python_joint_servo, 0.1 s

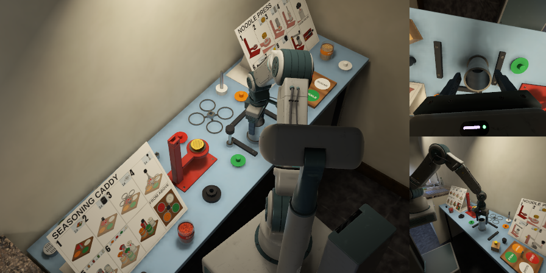R joints 45 50 13 98 -18 35 -46, 493 -312 81, 0 0 -100, -41 91 0, 79. Torso joints 565. Base. Camera -374 612 1586, 49 -38 -78, -64 -77 -3
arm.servo_j([0.790, 0.866, 0.229, 1.711, -0.314, 0.604, -0.796])
arm.gripper.move(0.079)
torso.move(0.565)
base.move(0.000, 0.000, 0.000)

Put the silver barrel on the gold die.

arm.servo_j([0.790, 0.867, 0.229, 1.710, -0.314, 0.604, -0.796])
arm.gripper.move(0.047)
